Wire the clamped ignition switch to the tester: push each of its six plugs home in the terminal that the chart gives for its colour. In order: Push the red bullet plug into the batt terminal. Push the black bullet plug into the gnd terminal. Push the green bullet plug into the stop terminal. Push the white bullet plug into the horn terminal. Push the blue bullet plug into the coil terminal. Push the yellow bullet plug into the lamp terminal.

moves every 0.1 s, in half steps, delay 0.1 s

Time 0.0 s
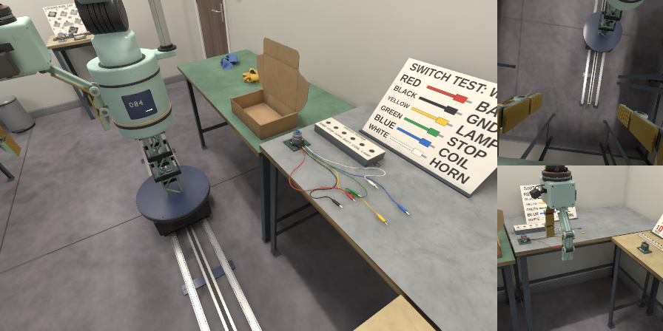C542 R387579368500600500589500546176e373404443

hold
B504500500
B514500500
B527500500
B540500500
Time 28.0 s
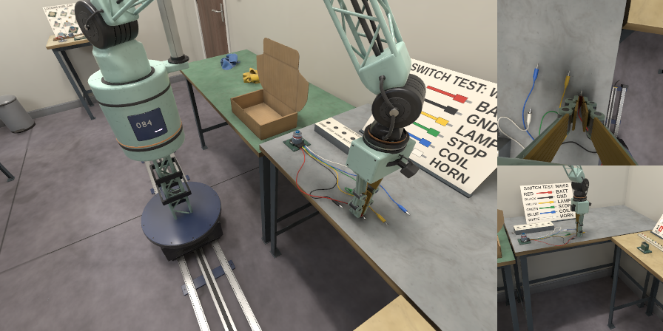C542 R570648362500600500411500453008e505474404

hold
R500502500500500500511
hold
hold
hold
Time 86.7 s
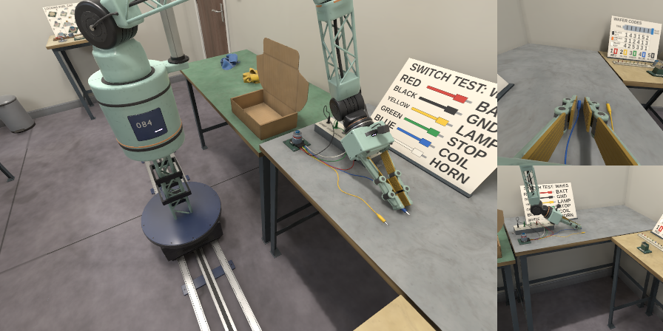C542 R601647367531550419407500464019e532496446

R500502500500500500491
R500502500501500501491
hold
R500502500500500500490
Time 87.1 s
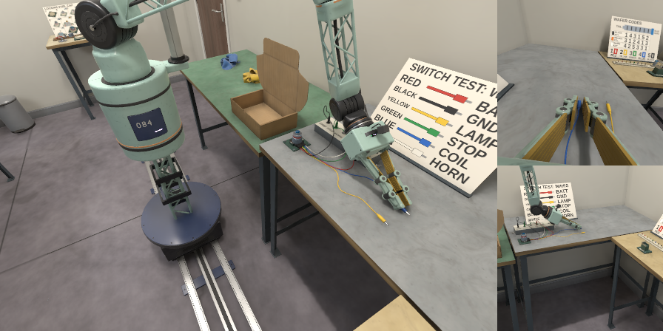C542 R601647367531550419407500464010e531496446

hold
hold
hold
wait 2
R500478506507500504500
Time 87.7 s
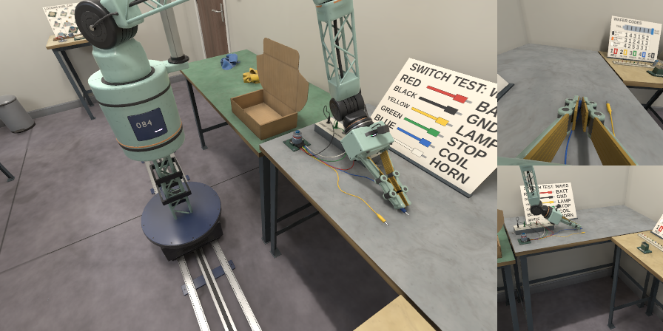C542 R601647367531550419407500464008e532496446

R499454513517500507500
R496444529526500513500
R494450540534498516500
R496456547536498516500
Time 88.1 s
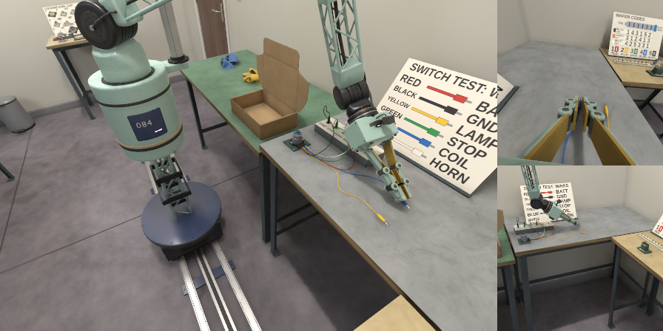C542 R601639371529560426407499463008e526479447

R496456547538498517500
R498464541535498515500
R498470536531500514500
R498474530528500511500
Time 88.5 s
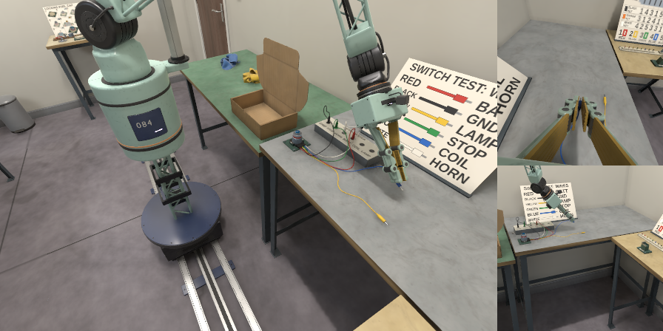C542 R600631381522578442408498462008e518465446

R498478533528498511500
R499480531526498510500
R499484531525498511500
R498486533526498513500
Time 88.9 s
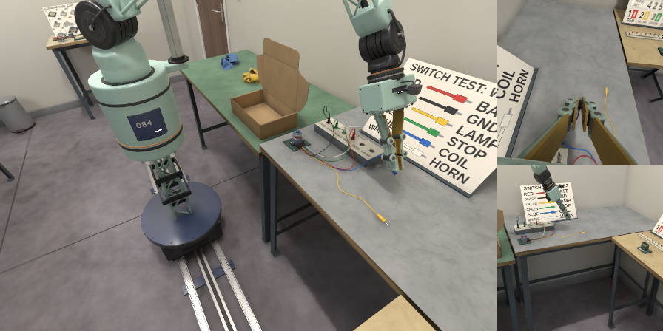C542 R599627387516588456408498461008e515459445

R496486534528498511500
R499488537529498512500
R498492541533498514500
R497494548535498515500
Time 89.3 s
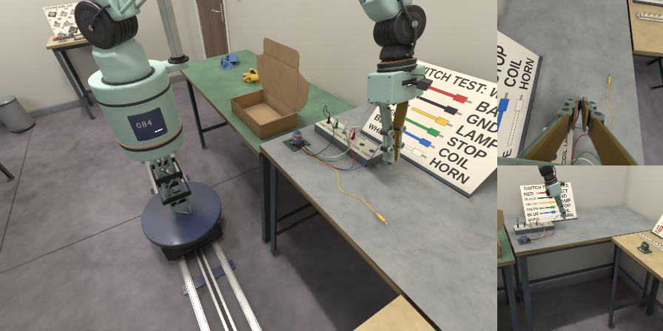C542 R599624395509596473409497459008e513458442

R498496551538498515500
R499498552538498515500
R498502551539498516500
R498504551539498516500
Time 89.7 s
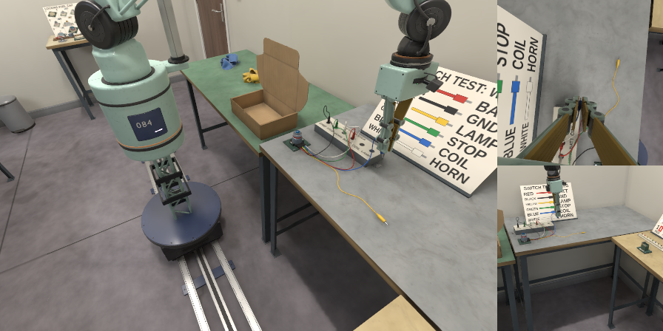C542 R599623406498600496410497457008e515464438

R498504551539498516500
R496506553539498516500
R498506554538500515500
R496510553538500515500
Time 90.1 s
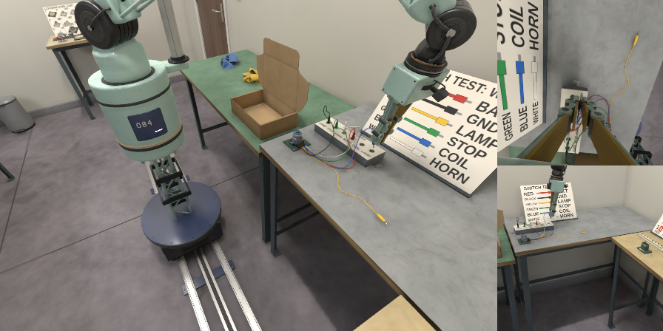C542 R598624417487597521411497455008e519475432

R496516550538498515500
R497526543533498514500
R497538527522500509500
R498540511
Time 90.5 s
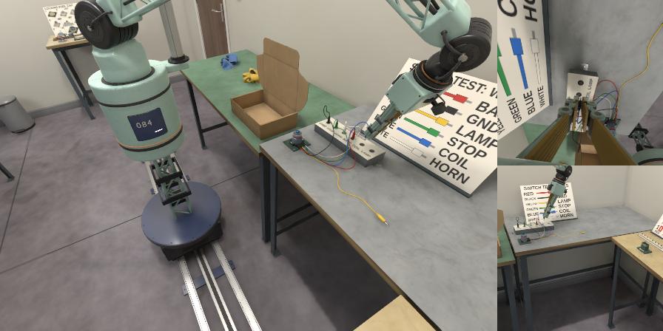C542 R598627426477588541412499453008e524491428

R497524503506502500500
R500506500
hold
hold
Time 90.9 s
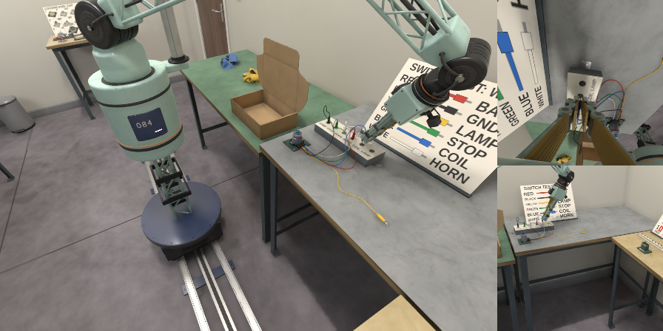C542 R597632427477587544411500454008e525494427

hold
hold
hold
R500502497501500496500
R500506497504500493500
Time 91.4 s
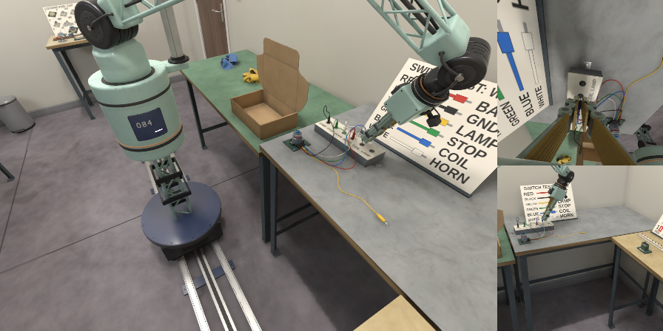C542 R598632427478587544411501454008e524494427

R500508497
R501510499
R500512500
R500514500
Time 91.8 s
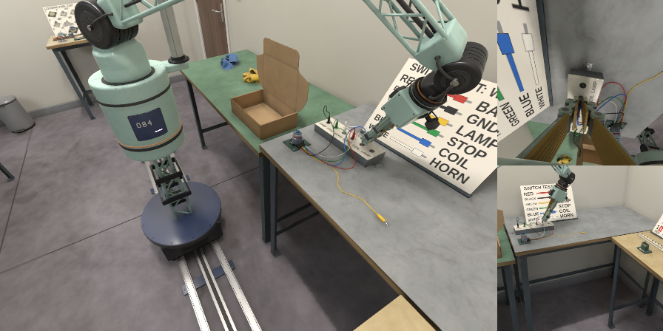C542 R598634427480587546411504454008e524494425

R500516500
R500520500
R499518499
R499520499
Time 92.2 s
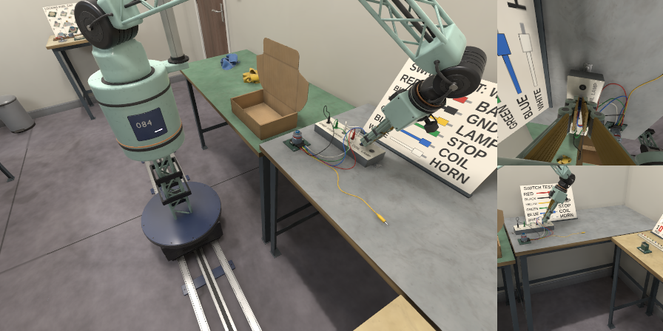C542 R598636427479586546411504454008e525496425

hold
R499510501
hold
hold
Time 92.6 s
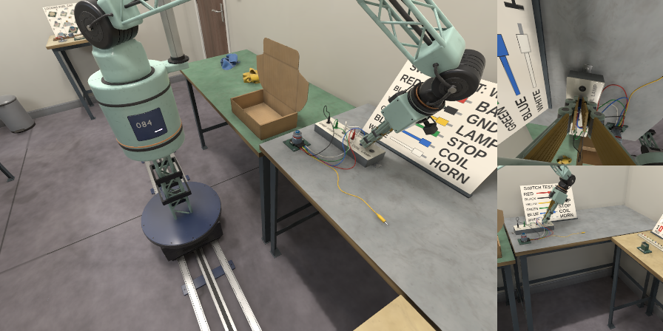C542 R598637427480586546411504454008e525497425

R499504501
R499498501
hold
hold
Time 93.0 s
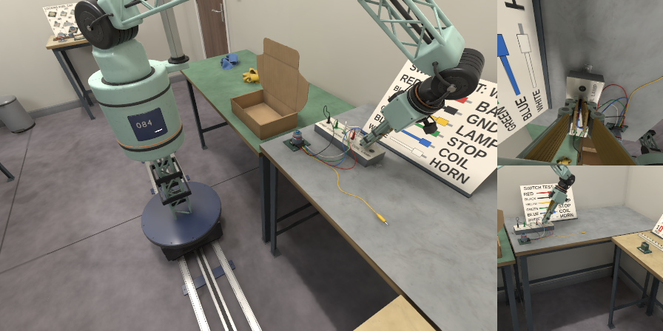C542 R598636427480587545411504454008e524495425

hold
R500500500501500501511
hold
R500502500
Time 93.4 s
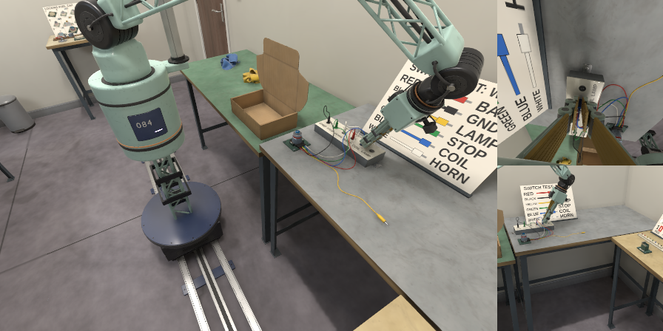C542 R598636427480587545411504454019e525496425

hold
hold
hold
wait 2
R503472487
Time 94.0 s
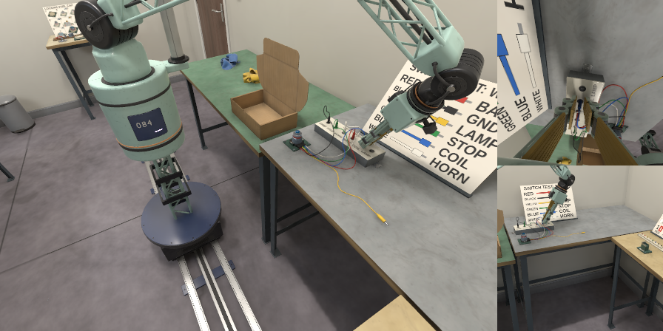C542 R598637427480587546411504454019e525496425

R508446473497500497500
R507440453487500494500
R501456445475500489500
R496476444467502486500
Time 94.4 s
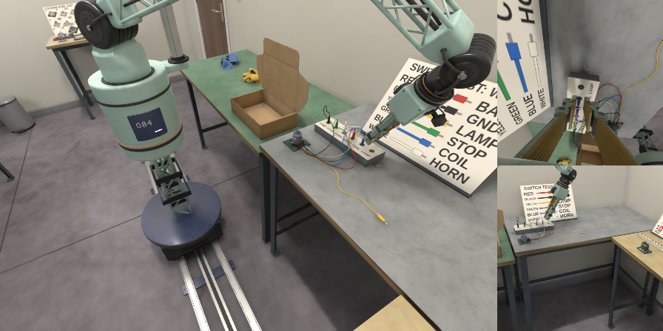C542 R599627419483590540411504454019e521485425

R491488444462502485500
R491498447461502484500
R490500448461502484500
R487500448458502484500
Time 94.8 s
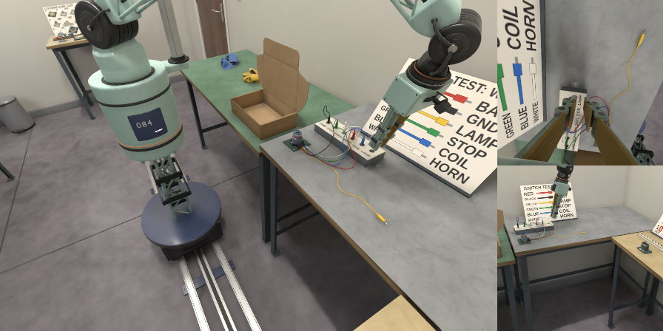C542 R597625408494598518411503455019e515468429

R487504448458502484500
R487506451458502484500
R486506453459502486500
R489508464465502488500
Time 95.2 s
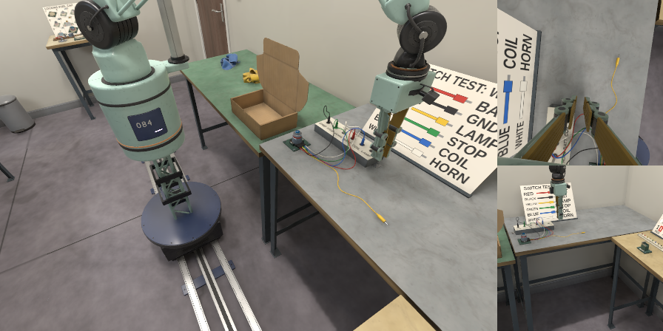C542 R594626396506599491410501456019e511458435

R491508471470502489500
R493510472474502490500
R493510475475502492500
R493510478477502493500
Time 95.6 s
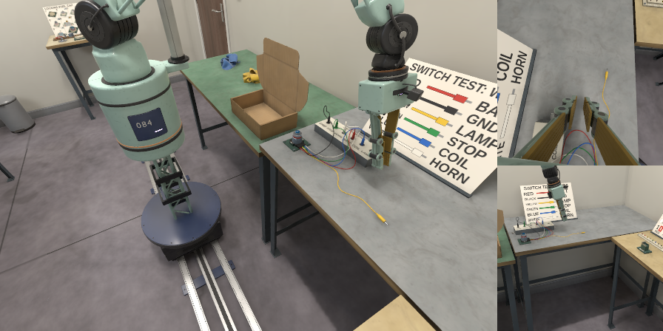C542 R592628389514595472409501458019e510456438

R492510482480500493500
R493510481481500494500
R493510478480502493500
R492512479480502493500
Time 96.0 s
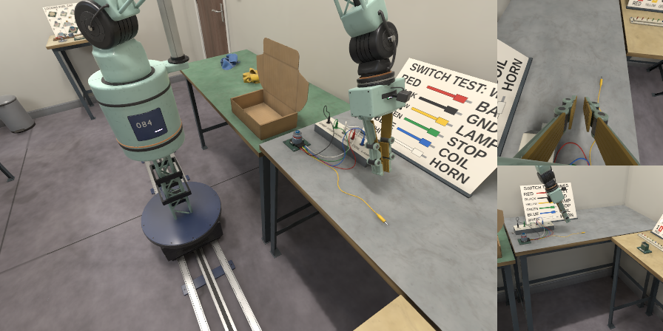C542 R590630385518590460409500458019e512457440

R492512479480502493500
R493512478480502493500
R493516475477502490500
R488518471472502489500
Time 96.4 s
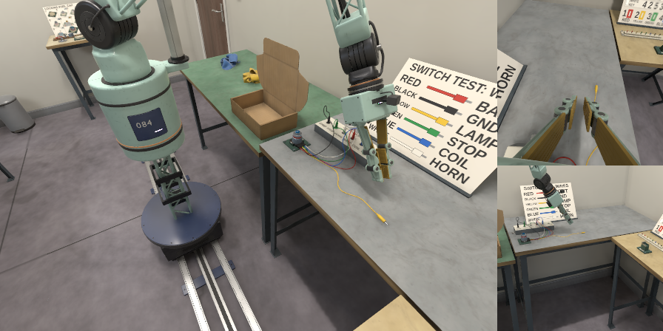C542 R588632380523582448409499459019e514460441

R487520467468502488500
R486524461465504485500
R486526456462504483500
R484528454461502484500
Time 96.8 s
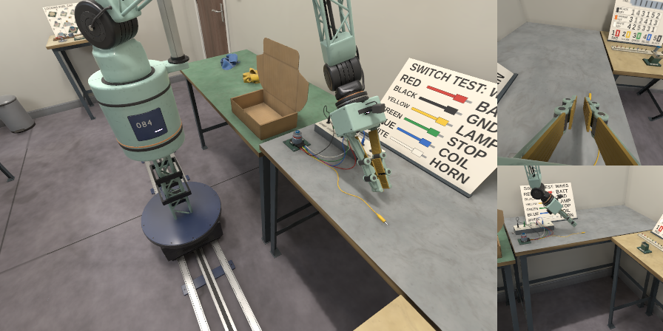C542 R585636372529567432408500461019e521472442

R485528457461502484500
R486526464465504485500
R490520472471502488500
R492512485481502494500
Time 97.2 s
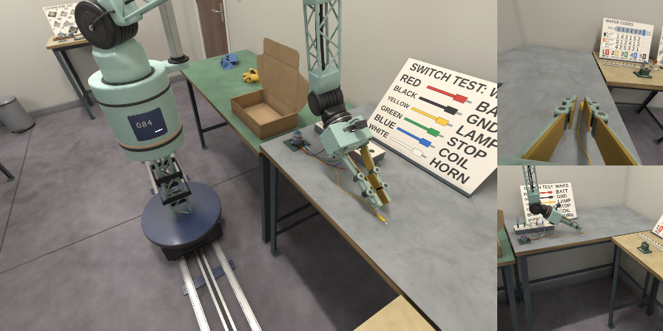C542 R583642363534546418407500462019e528489440

hold
hold
hold
hold
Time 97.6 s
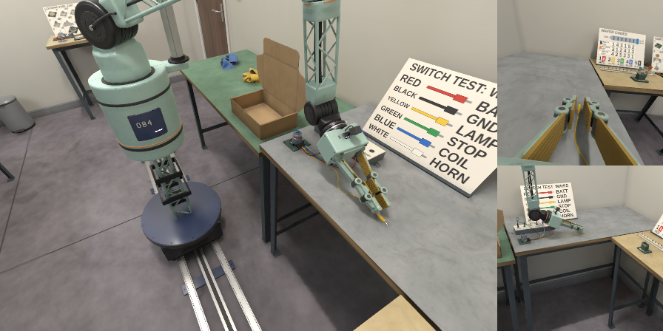C542 R582642362534541415407500463019e529492441

hold
hold
R502512494
R504522490
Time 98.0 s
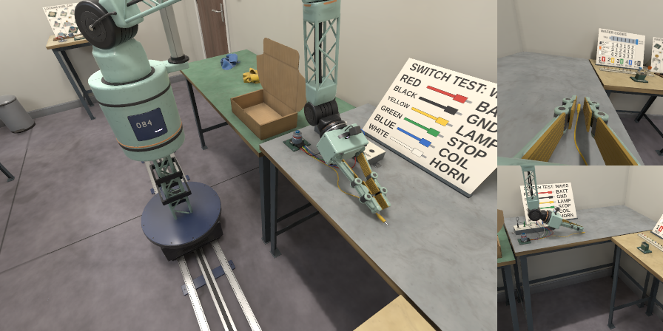C542 R582643362534541415407500463019e529493440

R502528489
R502522491
R501514496
hold
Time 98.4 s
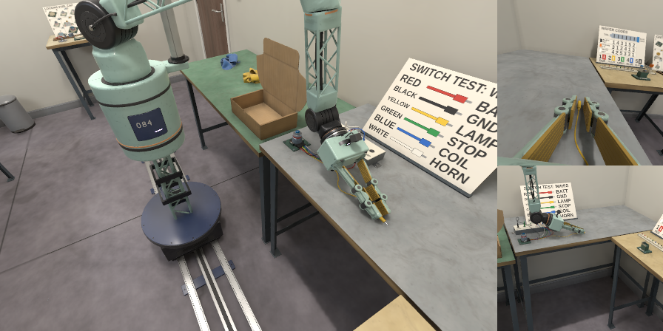C542 R583648360534541415407500463019e530498439

hold
R500502500500500500481
hold
hold
R499502499
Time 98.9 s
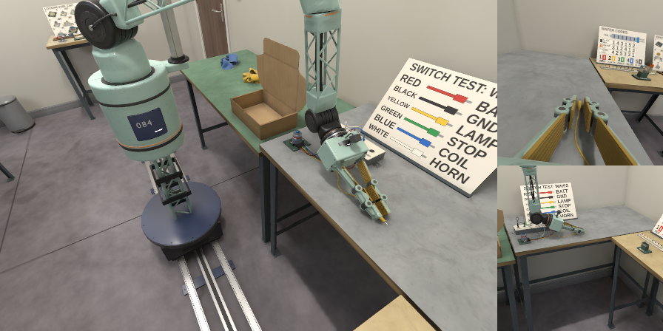C542 R583648360534540415407500463009e530498439

hold
hold
hold
hold
R500478506507500504500
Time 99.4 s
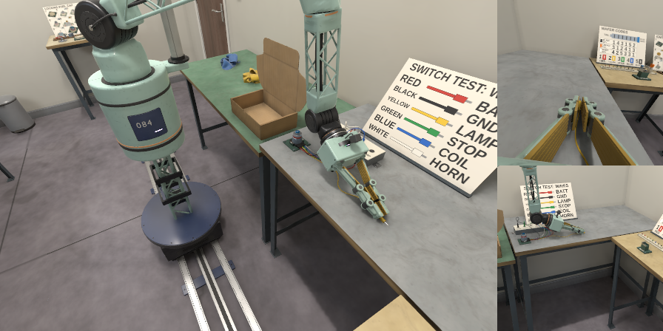C542 R583648360534540415407500463008e530498439

R502454513517500507500
R506444527526500513500
R512448537534498516500
R514454544536498516500
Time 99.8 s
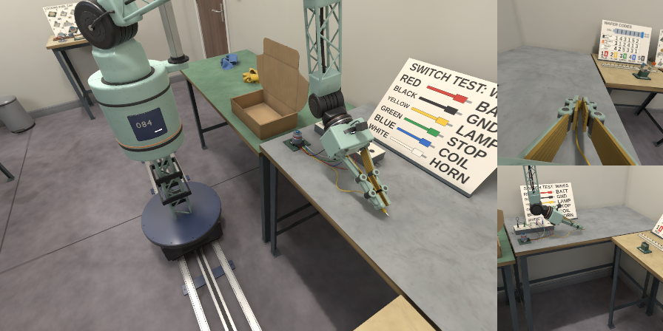C542 R584638365531555422408499462008e524479441

R513454546538500517500
R514460544536498516500
R515464543536498516500
R514472536531498514500
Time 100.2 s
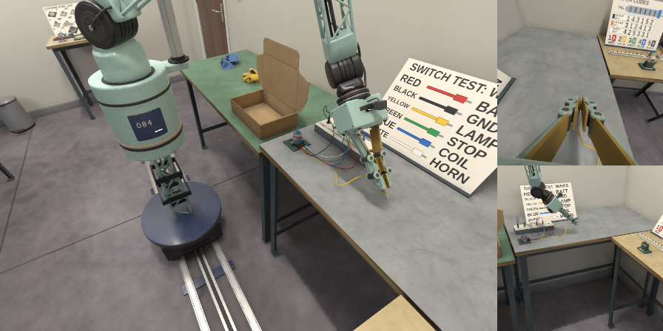C542 R586630374524574438408497461008e515461443

R515478532528498511500
R512482529525498508500
R512482529525498508500
R512488529522498509500
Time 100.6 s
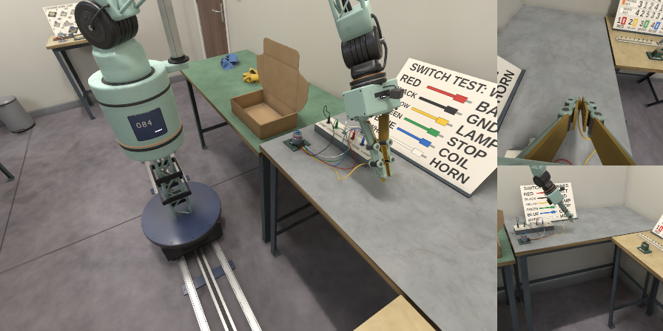C542 R589626381519585451408497460008e511455442

R513490525520498510500
R510490525522498509500
R510490528522498509500
R512492529522498509500
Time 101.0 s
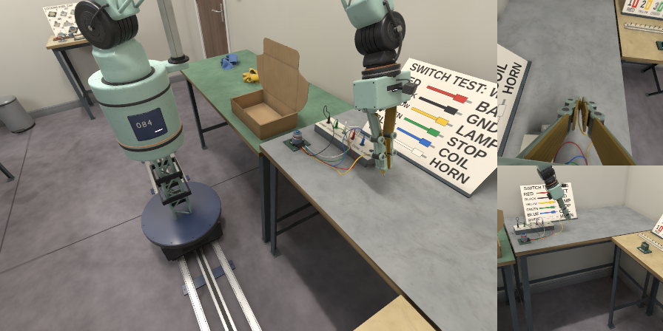C542 R591624386513592464409497459008e510454440

R512494532523498510500
R514496536529498512500
R515498543533498514500
R519500548536498513500
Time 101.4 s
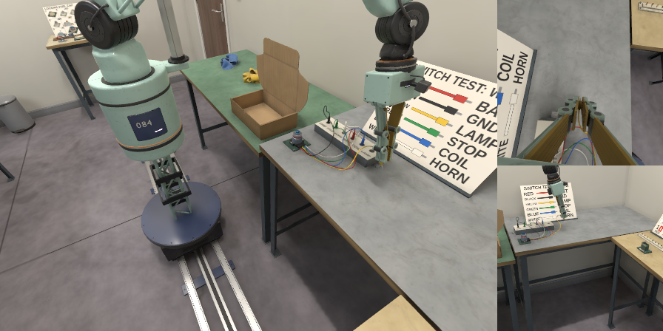C542 R594623394505598481410496457008e511456438

R519502551538498515500
R520504550538498515500
R520506550538498515500
R519506551538498515500
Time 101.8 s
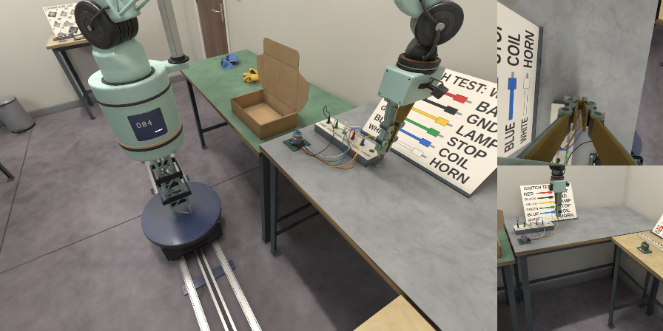C542 R598623404494600505411497455008e515467433

R519508551539498513500
R517512550538500515500
R517518547538500515500
R512532535529500510500
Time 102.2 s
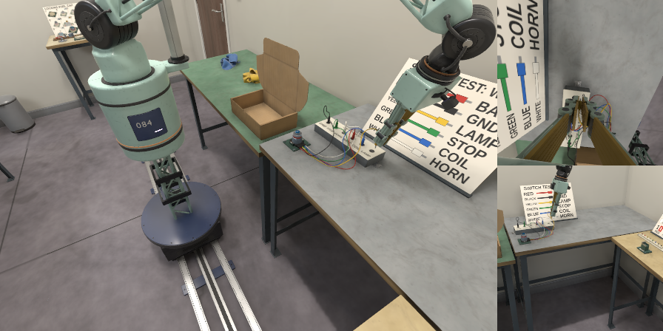C542 R602625415483594528411498454008e522484428

R505544518517500505500
R501536508
hold
R499502499
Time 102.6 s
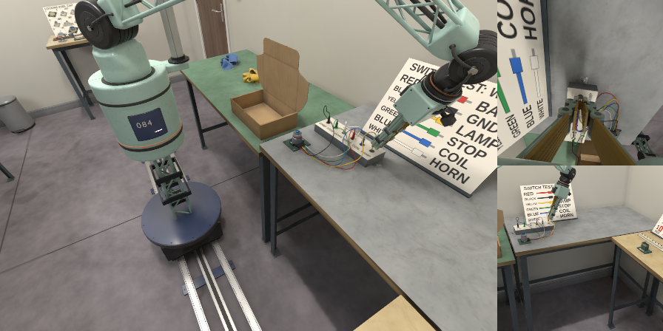C542 R602632418481591536411500454008e524494426

hold
hold
hold
hold
R501502499504500501500
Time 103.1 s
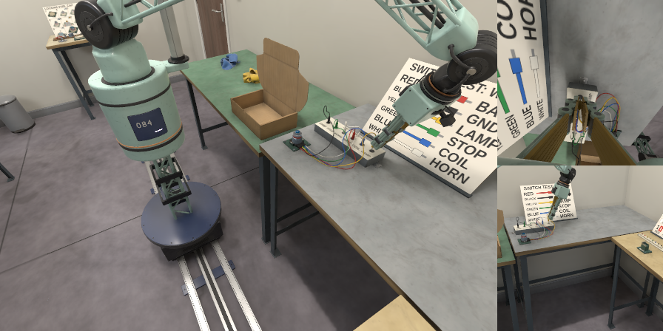C542 R602631417481592536411500454008e524494426

R503504497508500499500
R501510499
R500512500
R501512501
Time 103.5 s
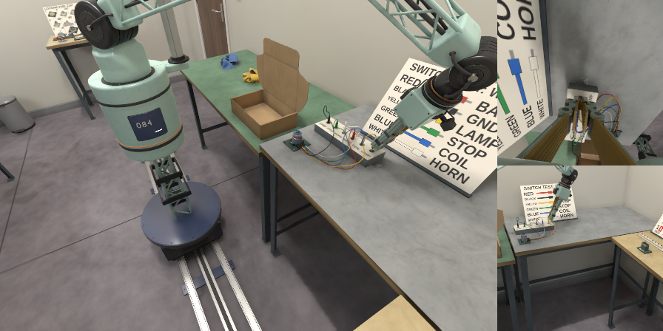C542 R603633417481590539411502454008e524497423

R500514500
R500518500
R500520500
R500518500
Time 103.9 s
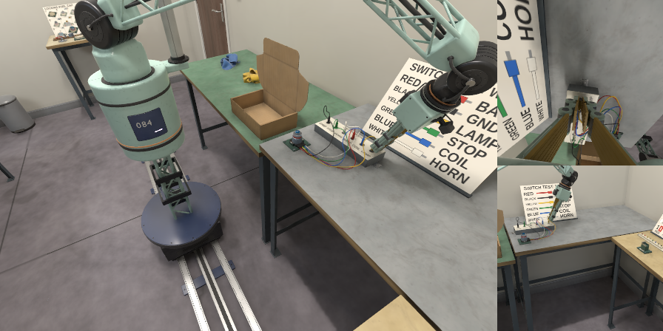C542 R603635417481590540411502454008e525499423

R499520501
hold
hold
hold
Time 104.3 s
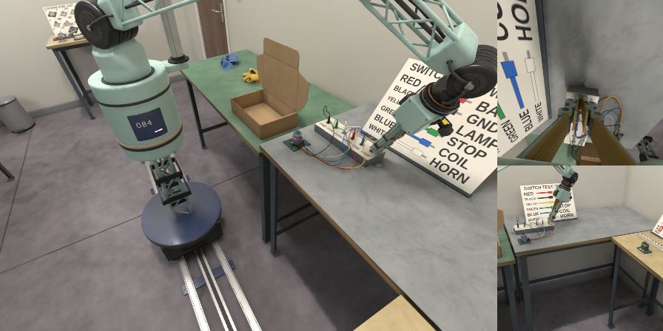C542 R603636417481590540411502454008e525500423

R500504500
R500500500
R500498500
hold
hold
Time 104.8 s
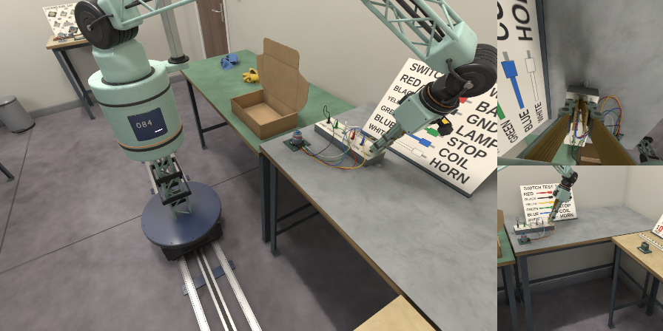C542 R603636417482590539411502454008e525499423

R500500500500500500511
R500502500
hold
hold
hold
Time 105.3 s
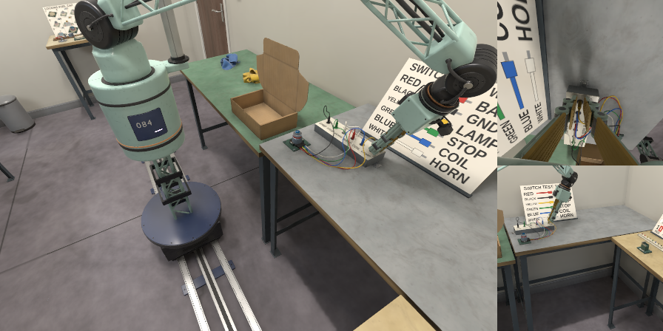C542 R603636417482590539411502454019e525499423

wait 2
R505474491500500500531
R509446481
R510422477
R510414480
